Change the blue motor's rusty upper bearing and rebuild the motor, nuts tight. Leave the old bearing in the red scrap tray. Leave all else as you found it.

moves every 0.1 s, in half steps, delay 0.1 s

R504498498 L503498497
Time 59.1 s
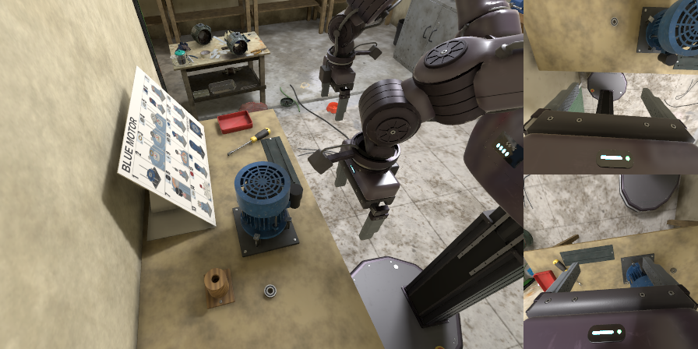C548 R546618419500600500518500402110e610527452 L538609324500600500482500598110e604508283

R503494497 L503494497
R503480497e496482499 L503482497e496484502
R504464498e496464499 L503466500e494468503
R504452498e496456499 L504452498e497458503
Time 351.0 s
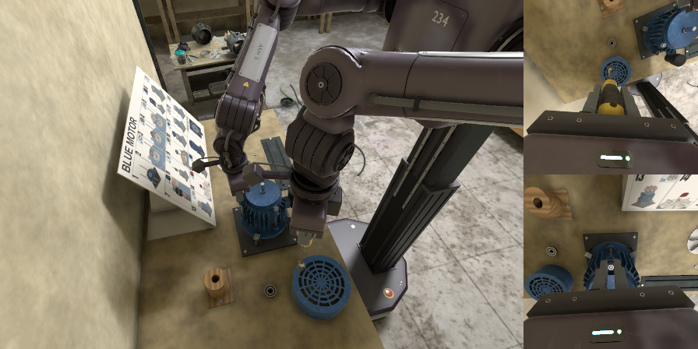C548 R478658368500600501463499593010e508552426 L515612313501600501519499598032e578521279

R504496498497438500500e500496497
R504492498500462500500
R503492500500482500500
hold
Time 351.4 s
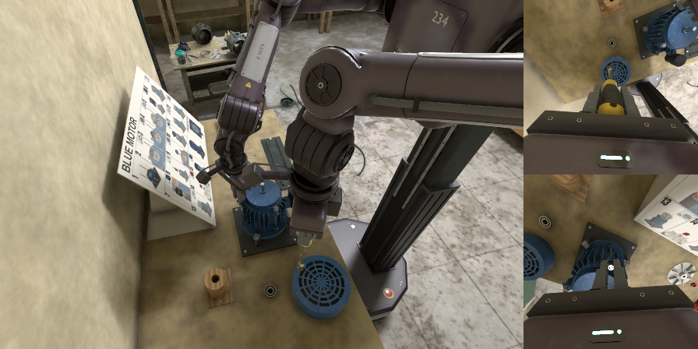C548 R478658367500600501430499571009e508549425 L515612313501600501519499598032e578521279

hold
R503480503
R503472506497504500500
R503466520500514500500
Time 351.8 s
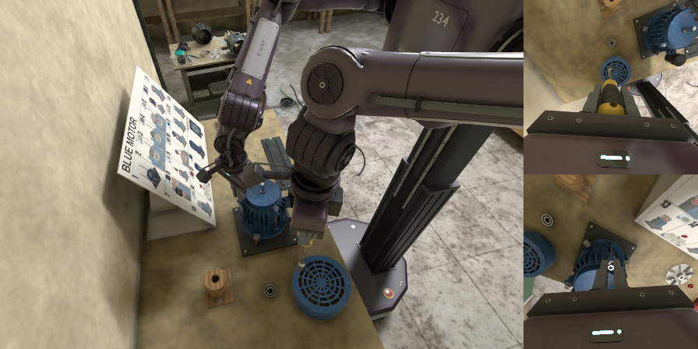C548 R478655367500600500429500570009e508548425 L516612313501600501519499598032e578521278

R505468538500526500500
R507482565500544500500
R512498589499562499500
R516508603499574499500
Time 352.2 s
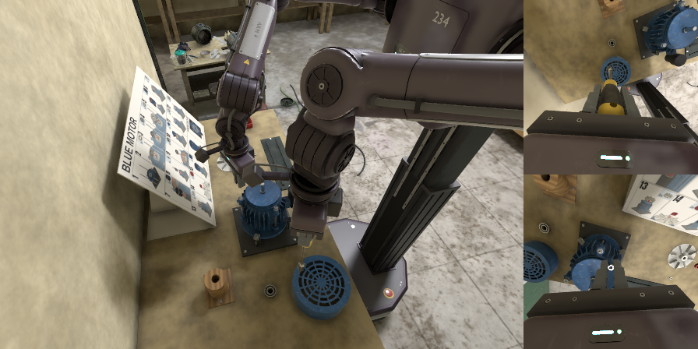C548 R479651377499600500449500586009e506544435 L515612313501600501519499598032e578521279

R514516607501578499500
R514534604501576499500
R514552599500574500500e506532578
R514566596500572500500
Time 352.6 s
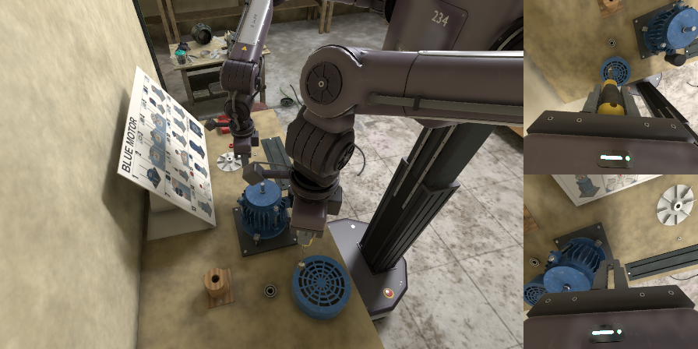C548 R482657400500600500505500600009e504548458 L515612313501600501519499598032e578521279

R512570592500568500500
R512574592500566500500
R514576590500566500500
R514576590500568500500
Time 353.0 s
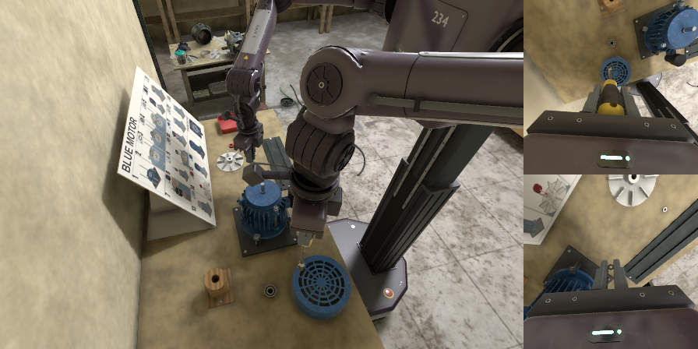C548 R484673420500600500555500584009e508558473 L515612313501600501519499598032e578521279

R512574589500566500500
R511572587500564500500
R511568582500560500500e525534532
R510558565500548500500e517530516
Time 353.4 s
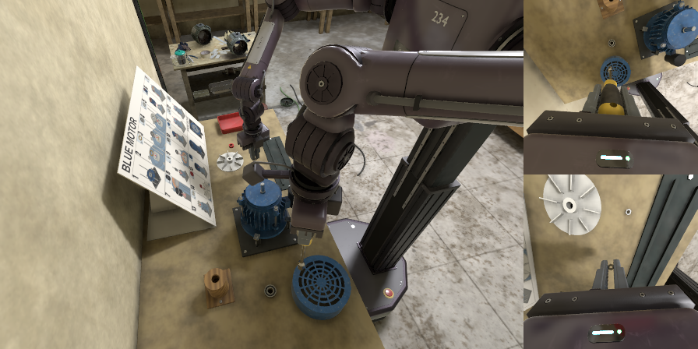C548 R487689439501600500588499547009e514568485 L515612313501600501519499598032e578521279

R507550545500534503500e511528505
R505542527500522503500
R505536513500510500500
R502530504500504500500
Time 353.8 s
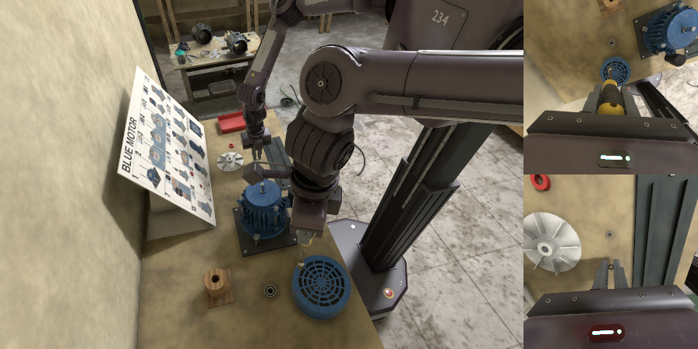C548 R488700448500600500597500525009e517573488 L515612313501600501519499598032e578521279

R501524501
R503512500
hold
hold
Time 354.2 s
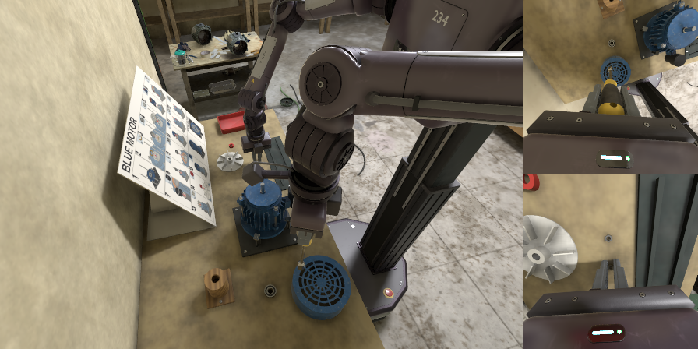C548 R488705448500600500597500524009e517577486 L515612313501600501519499598032e578521279

hold
R503498500500500500513
hold
hold
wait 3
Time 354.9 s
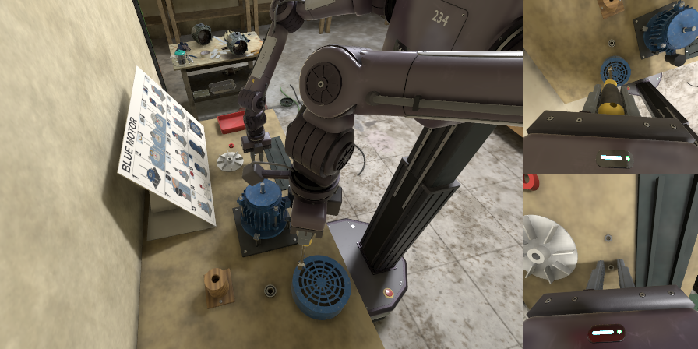C548 R488705448500600500597500524022e517577486 L515612313501600501519499598032e578521279

R501494501
R503482500
R503464491
R505444477500502500500
R510432457
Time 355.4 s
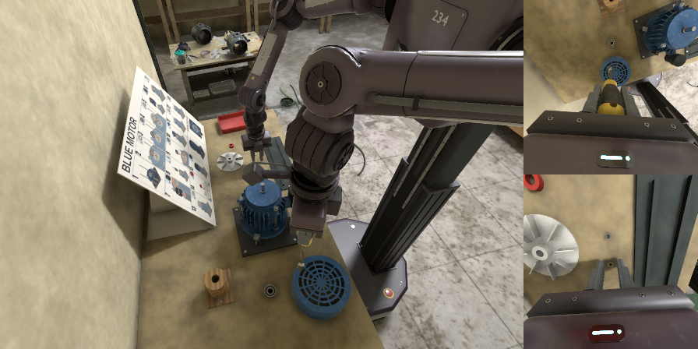C548 R488701447500600500597500524022e518574488 L515612313501600501519499598032e578521279

R514426436500502500500
R515422420500504500500e480474478
R517422415500504500500e475474468
R517422415500504500500e473476461
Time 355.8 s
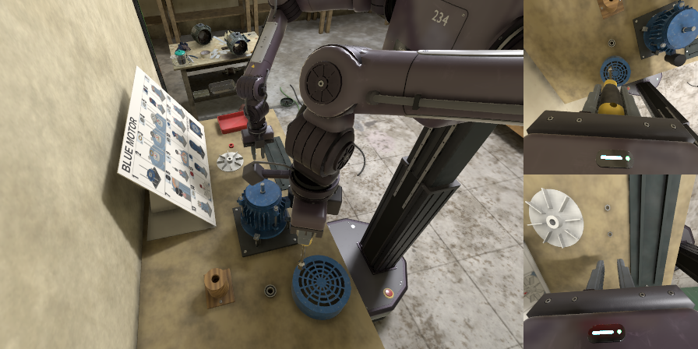C548 R490685435500600500598500522022e516568487 L515612313501600501519499598032e578521279

R518424417501504499500
R518422417501504499500
R519422419500504500500
R519424416500504500500
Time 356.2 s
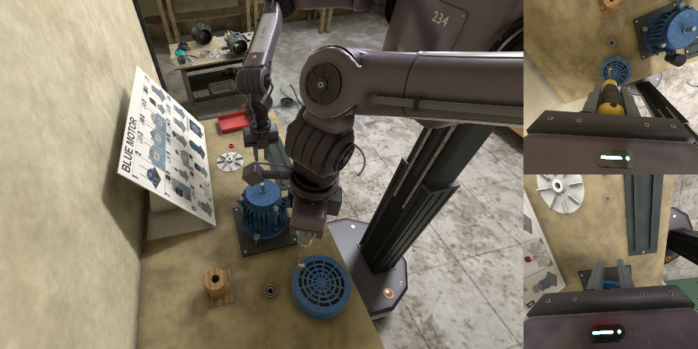C548 R493670418500600500598500519022e510563479 L515612313501600501519499598032e578521279

R517426415499504499500e475472430
R520430412499504499500e477452423
R520434409500504500500e481434410
R520444403501504499500e489432393
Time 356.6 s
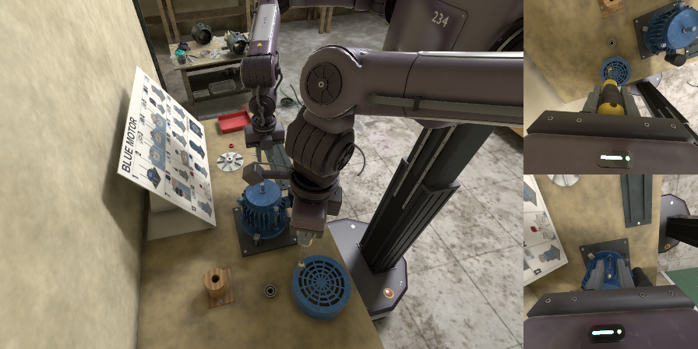C548 R497652397500600500599500515022e505556465 L515612313501600501519499598032e578521279

R520460398500504500500e498452388
R521478396500506500500e507470391
R523496398e514492392
R519518410499504499500e516516408
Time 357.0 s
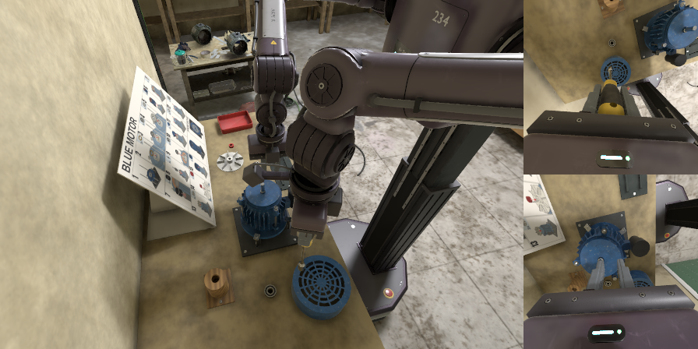C548 R501643374500600501599500512022e504545442 L516612313501600501519499598032e578521279

R515542434e515532429
R509550462499502501500
R505548483
R503540494
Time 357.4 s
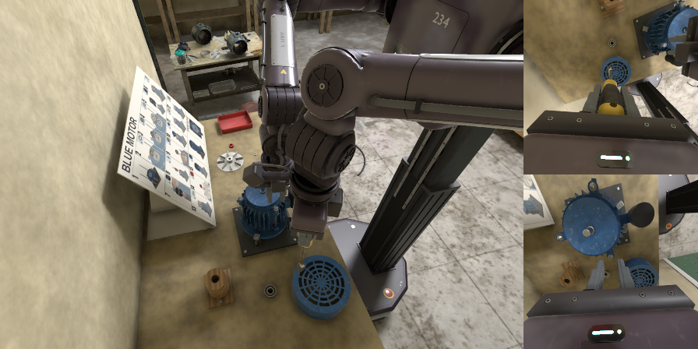C548 R504649359501600501600499510022e508550425 L516612313501600501519499598032e578521279

R503532500
R503520503499500501478
R502508504
hold
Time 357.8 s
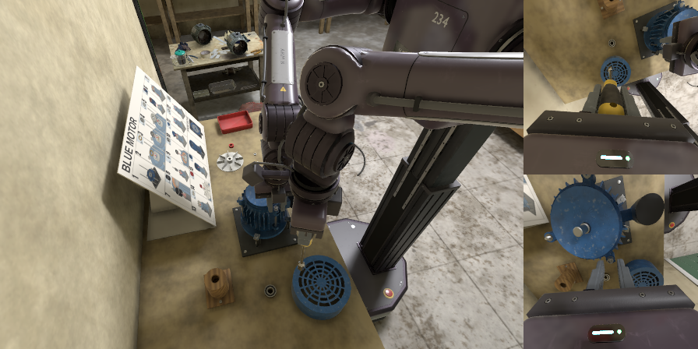C548 R504658357500600500600500509022e509554423 L515612313501600501519499598032e578521279

hold
hold
hold
R501498501500494500500
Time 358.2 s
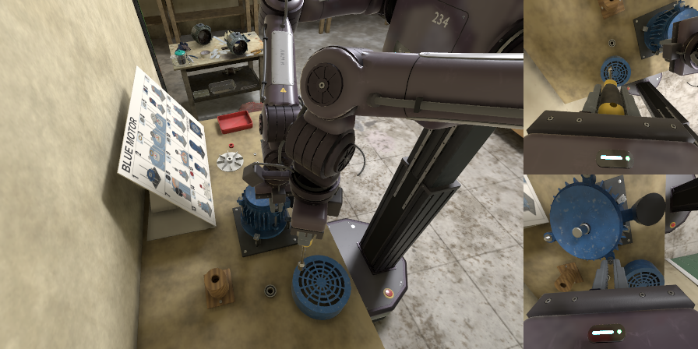C548 R504658357500600500600500509009e509555423 L516612313501600501519499598032e578521279

R503498503500482500500
R503498503500464500500
R504498504500442500500
R504498504500428500500e507474484
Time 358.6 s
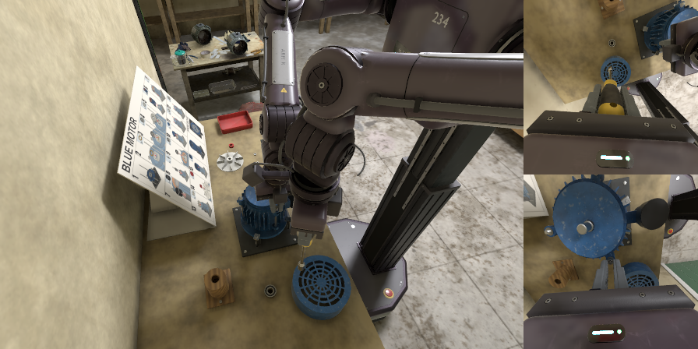C548 R505658357500600500597500524009e509553423 L515612313501600501519499598032e578521279

R504498504500420500500
R502498504500420500500
R502498504499424501500
R503496503499440501500
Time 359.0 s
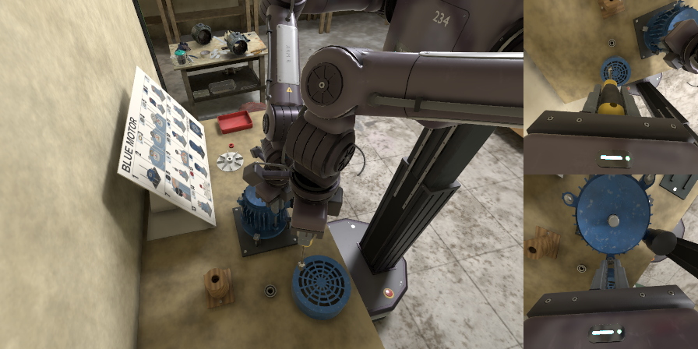C548 R505658358500600501569499573010e510548420 L516612313501600501519499598032e578521279

R504492501500462500500
R503492500500482500500
hold
hold
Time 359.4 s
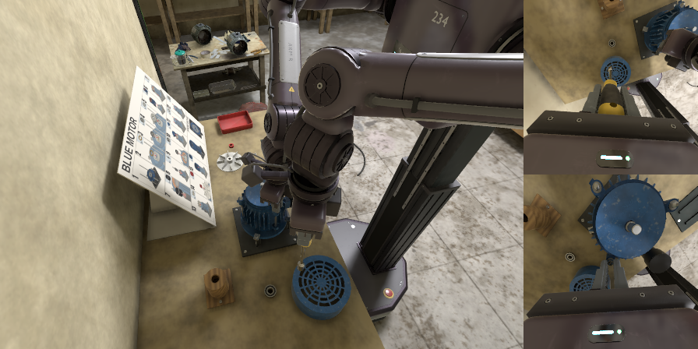C548 R505658358500600501542499591009e511545419 L515612313501600501519499598032e578521279

R503492500497500500500
hold
hold
R503494500
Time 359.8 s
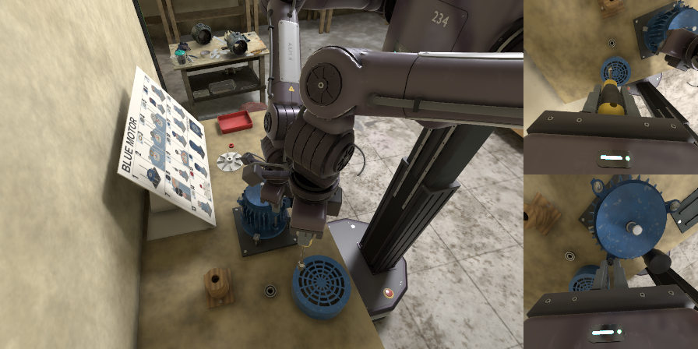C548 R505658358500600500541500591009e511545419 L515612313501600501519499598032e578521279

R503498500500500500511
hold
hold
hold
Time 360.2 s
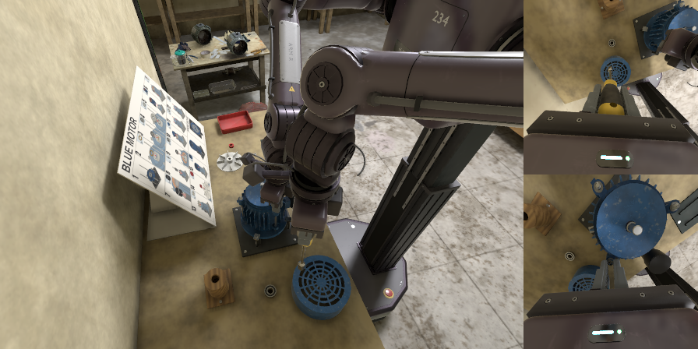C548 R505658358500600501541499591009e511545419 L516612313501600501519499598032e578521279

R503498500
hold
R502498504499504501500
R502498504499512501500
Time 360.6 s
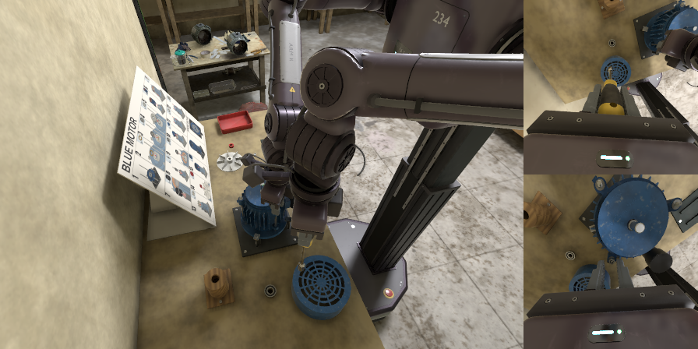C548 R505658358500600500542500591020e511545419 L516612313501600501519499598032e578521279

R502500504500524500500
R501500501500546500500e500514497
R500498500500564500500
R499498501500574500500
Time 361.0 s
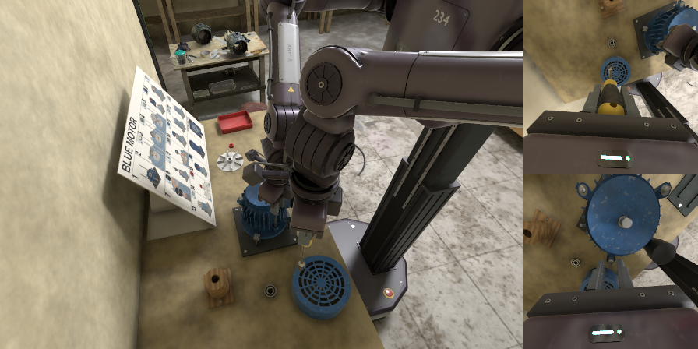C548 R505658357500600500564500577020e510547420 L515612313501600501519499598032e578520279

R500500503500576500500
R499498501500574500500
R499498501500570500500
R500498503500554500500e500514500
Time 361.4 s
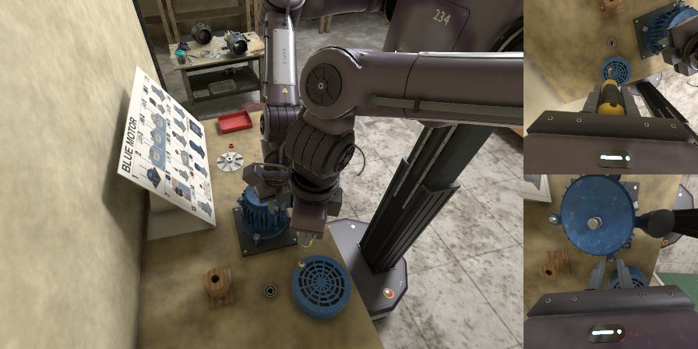C548 R504658357500600500593500537020e509552422 L515612313501600501519499598032e578520279

R500498503500534500480
R503498503500516500500
hold
hold
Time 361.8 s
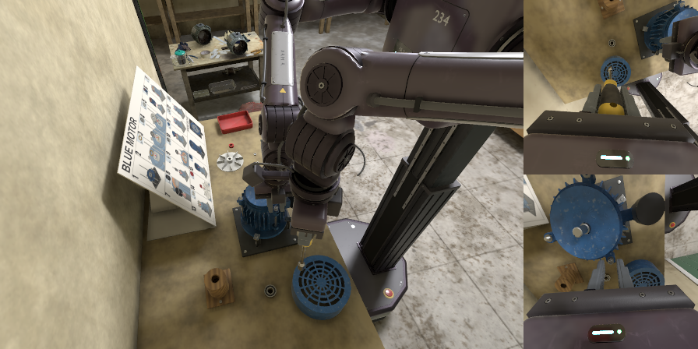C548 R504658357500600501600500508017e509554423 L516612313501600501519499598032e578520279

hold
hold
R501498501500498500500
R503498503500488500500
R503498503497474500500
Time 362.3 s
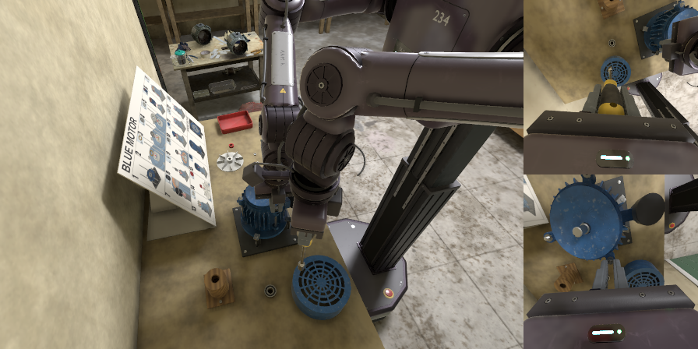C548 R504658357500600501599500510009e509554423 L515612313501600501519499598032e578520279

R503498503497452500500
R504500504500432500500
R504500504501422501500e507474481
R504498504500422500500
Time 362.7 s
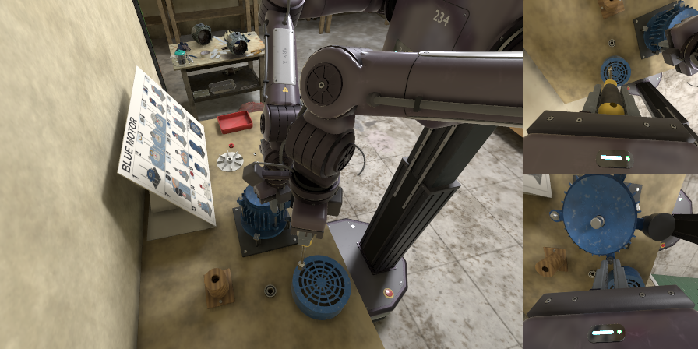C548 R505658357500600500587500549009e509552422 L516612313501600501519499598032e578520279

R504498504500424500500
R502498504499430501500
R502496504499450501500
R500492503500472500500
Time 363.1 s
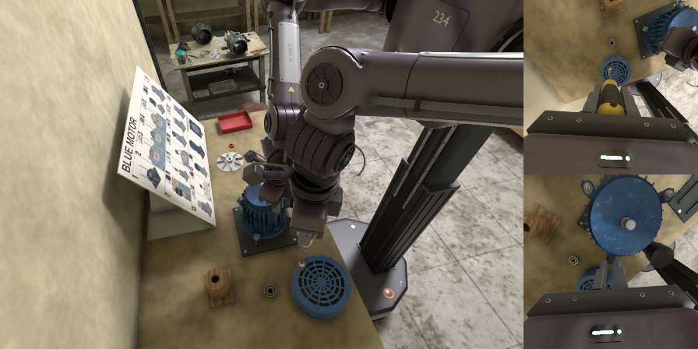C548 R505658358500600500549500587009e510546420 L516612313501600501519499598032e578521279

hold
R501496501499498501500
R501498501
hold
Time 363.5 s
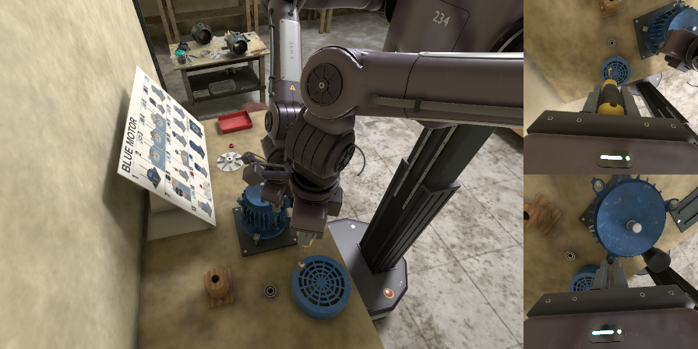C548 R505657358500600500542500591009e511545419 L515612313501600501519499598032e578521279

R501496501
R501486501
R500470506e500480506
R498452520500504500500e498462520
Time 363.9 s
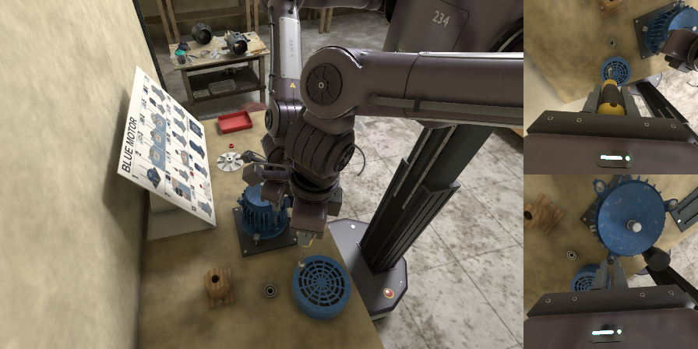C548 R505655358500600500542500591009e511544420 L515612313501600501519499598032e578521279

R493438540500510500500
R486444573501516499500
R477462600500522497500
R472492614499524499500
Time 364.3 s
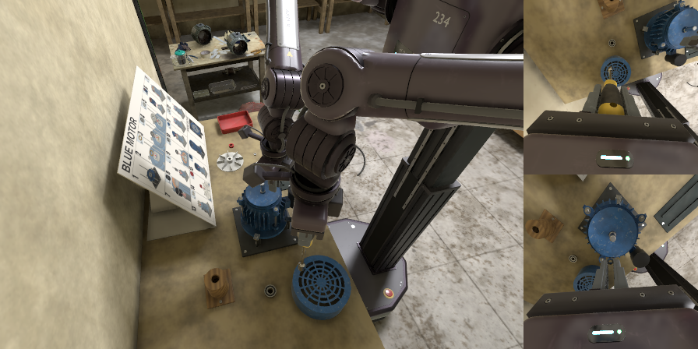C548 R503644369500600500550500587009e509535430 L516612313501600501519499598032e578521279

R472518614500524500500e488502588
R476536610501524499500e494512577
R475546605503524500500e495526575
R477554602501524501500e497550585
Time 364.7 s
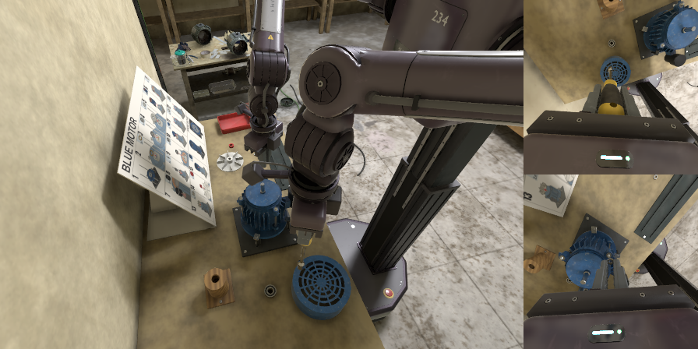C548 R497647390500600500563500577009e506534451 L515612313501600501519499598032e578521279

R477558602500524500500e503566593
R476560604500524500500e513574597
R475560603499522501500e521574589
R476562601501522501500e525558573 Le493498504
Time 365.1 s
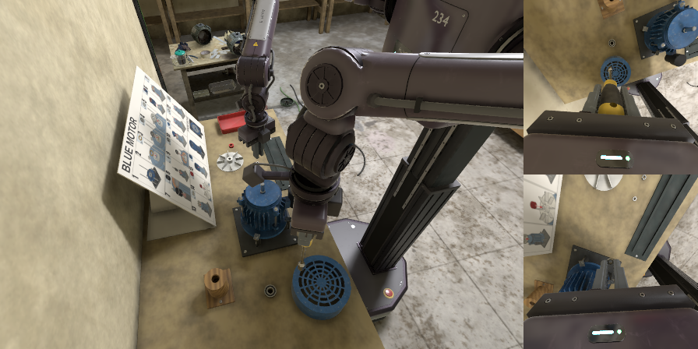C548 R491660412501600500576500565009e507547471 L516612313501600501519499598032e578521278

R476562598501522501500e524542553
R476562595500522500500e528544552
R476560598499524501500
R477562600499524501500
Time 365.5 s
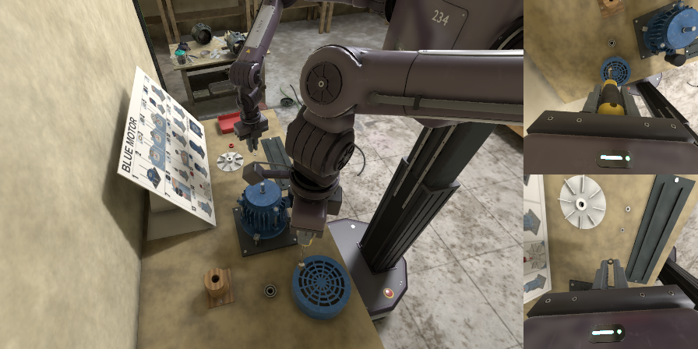C548 R485674434501600500586499551009e513558486 L515612313501600501519499598032e578520279

R476560598501522501500
R476560598501522501500
R477560594500522500500e519538512
R484554578500518500500
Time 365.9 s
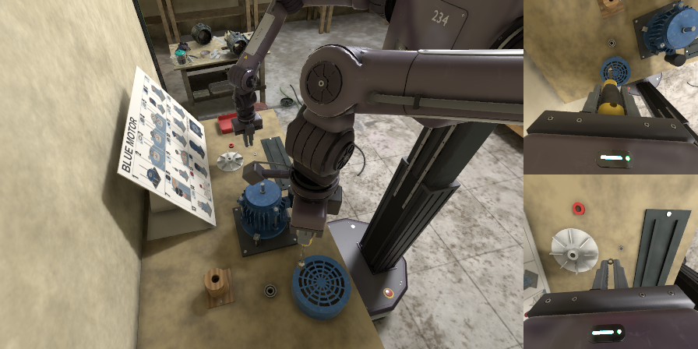C548 R480688456500600500594500535009e518565493 L515612313501600501519499598032e578520279

R489546558500514503500
R492540531500508503500
R496536516
R500530506500502500500
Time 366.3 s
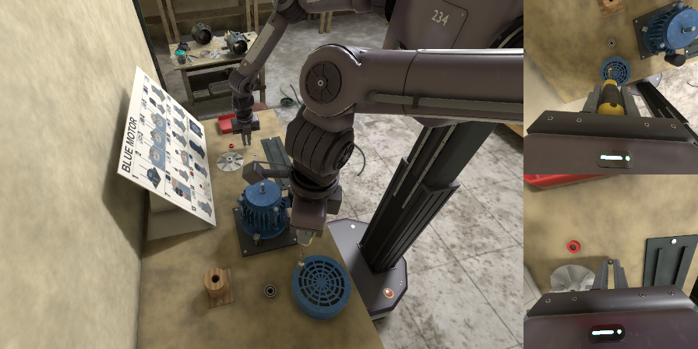C548 R477700470500600500597500525009e520572493 L515612314501600501519499598032e578520279

R501524501
R503512500
hold
hold
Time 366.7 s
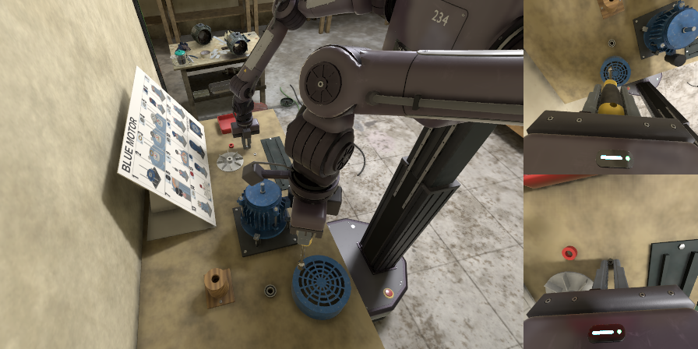C548 R476705470500600500597500524009e520576490 L515612313501600501519499598032e578520279

hold
R503500500500500500513
hold
hold
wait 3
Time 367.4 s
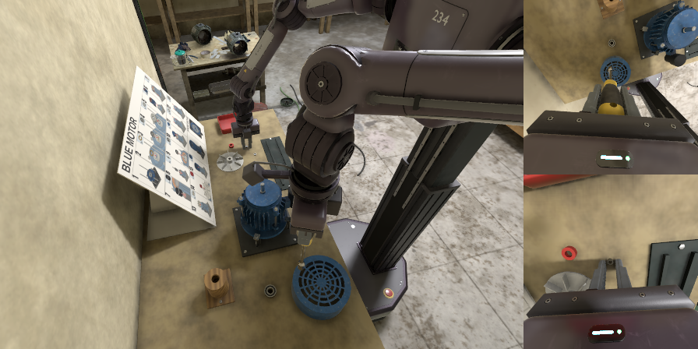C548 R477705470500600500597500524022e520576490 L515612313501600501519499598032e578520279

R501494499
R501482499
R501468499500500500540
R504448487500496500540
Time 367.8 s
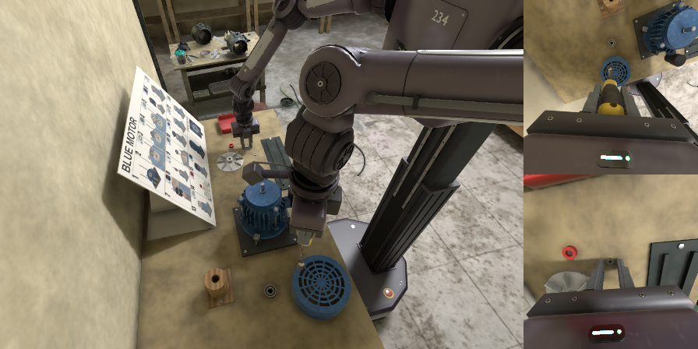C548 R476704470500600500597500524022e520575491 L515612313501600501519499598032e578520279

R509432470500492500540
R515428440500486500540e492460506
R520430415500480500540
R523432400501478499531
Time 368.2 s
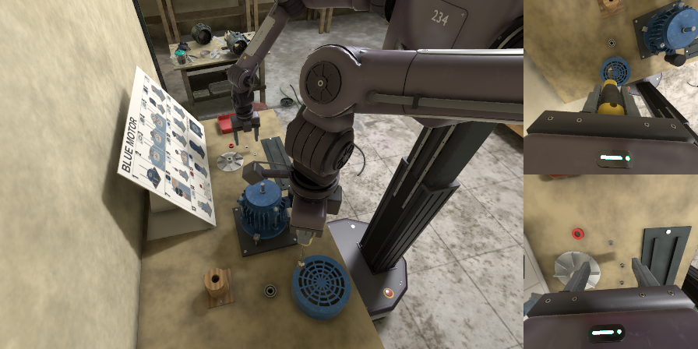C548 R478691463500600500596500530079e520567495 L515612314501600501519499598032e578521279

R523434398501478499500
R523434398500476500500
R524434399500476500500e471476458
R523434400500478500500e466478446
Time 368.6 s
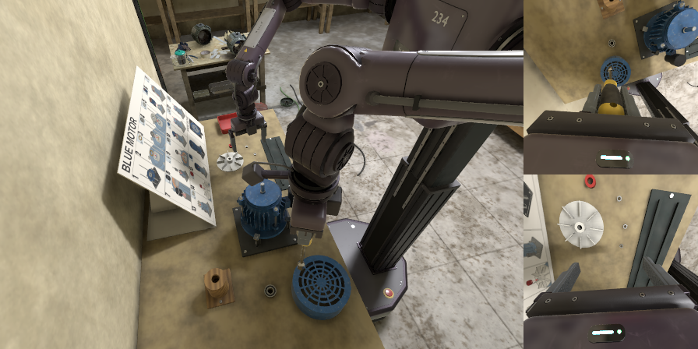C548 R482676441500600500589500546110e516562491 L515612313501600501519499598032e578521279

R521434399500478500500e467480441
R524436399500476500500e469476437
R524436399500476500500
R523436398500476497500
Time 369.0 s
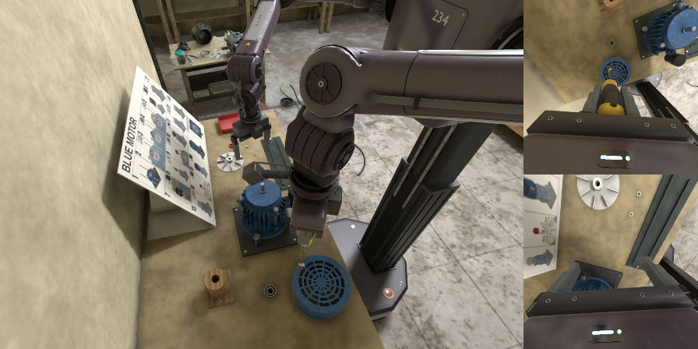C548 R486662419499600500580501561110e510557480 L515612313501600501519499598032e578520279

R523438398500476497500
R523442398500476500500e479468411 Le493500504
R524450399500478500500e486456404
R522464410500480500500e493468411
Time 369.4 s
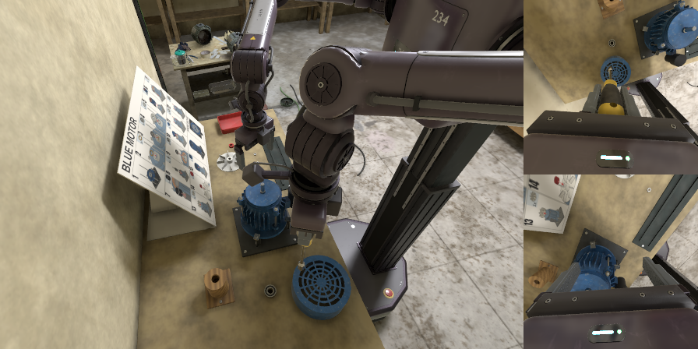C548 R490650399500600500569500573110e505551463 L515612313501600501519499598032e578520279

R519482424500482500500
R518510432500484500500
R514534439497484500500
R509554462497490500500
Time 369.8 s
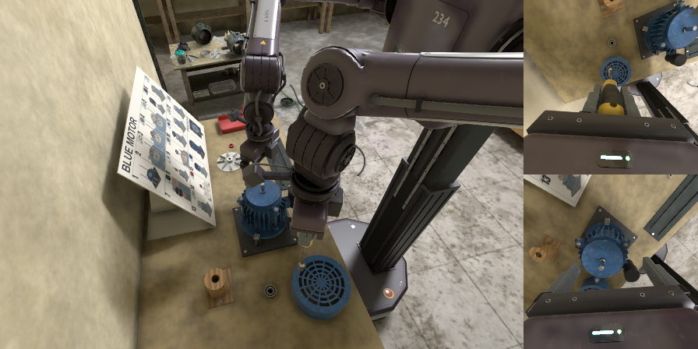C548 R495645377500600501556499583110e504547445 L516612313501600501519499598032e578520279

R504558484499496501500
R503548497
R503532503500500500460
R502516504500500500460
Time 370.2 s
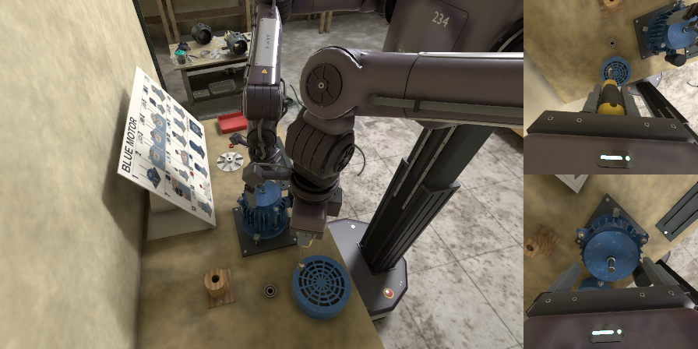C548 R496655371500600500552500586110e505554437 L515612313501600501519499598032e578520279

R503504503499500501460
R503498503499500501460
R501498501500500500460
R501498501500500500490
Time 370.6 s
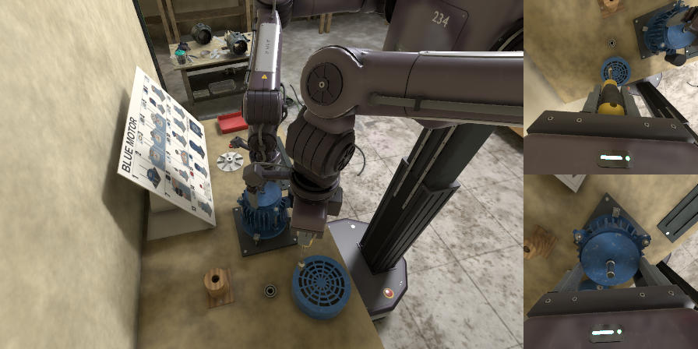C548 R496659372500600500552500586096e505556437 L516612313501600501519499598032e578520279

R501498501499500501490
R501498501499500501490
hold
hold
hold
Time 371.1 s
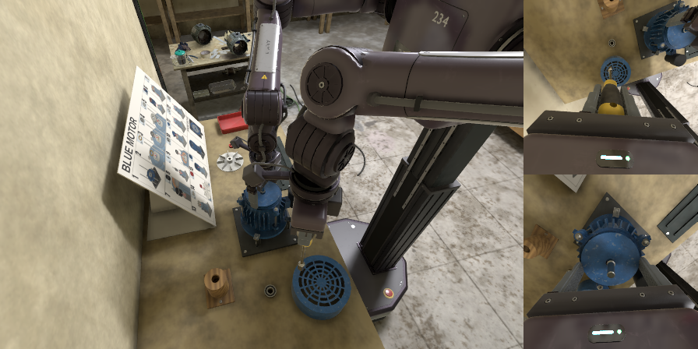C548 R496659372500600501552500586096e505556437 L515612313501600501519499598032e578520279

hold
hold
R501492501
R501484501
R501468501
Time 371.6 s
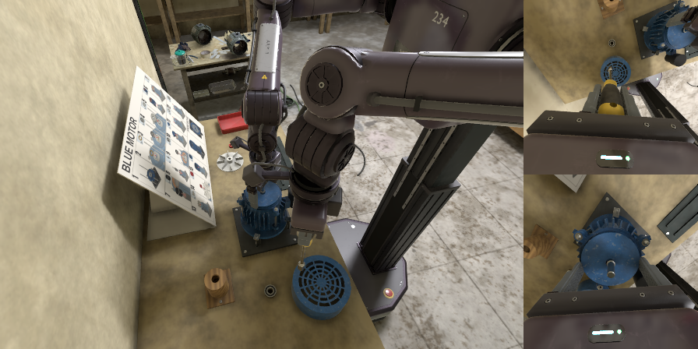C548 R496659372500600501552500586096e505556437 L515612313501600501519499598032e578520279

R503454503499500499500
R503440503e499462507
R502434504e500458506
R499436513
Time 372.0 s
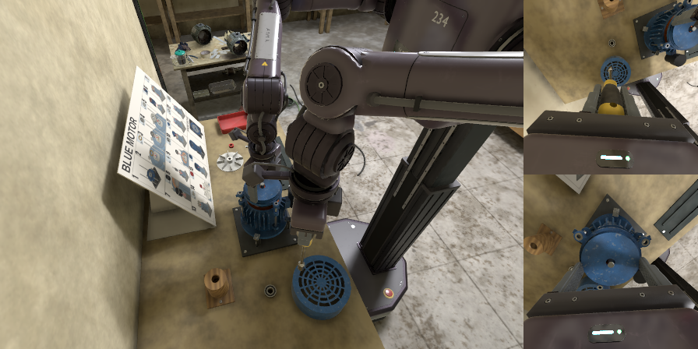C548 R496652371500600500552500586096e505550439 L515612313501600501519499598032e578520279

R496448524e502464516
R490466540e502462527
R487482557e501474540
R485492568
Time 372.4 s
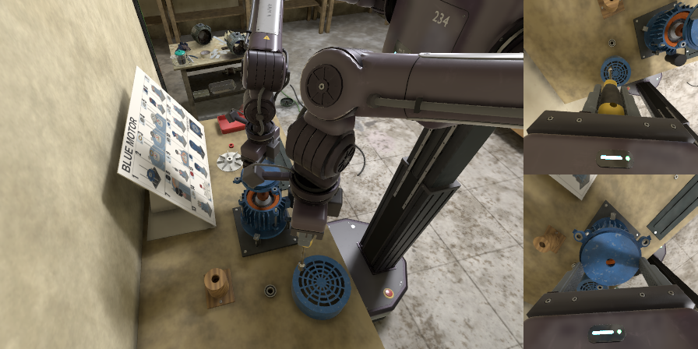C548 R495639376500600500552500586096e505542444 L516612313501600501519499598032e578520279

R482500574
R482504571
R485508566
R487510557
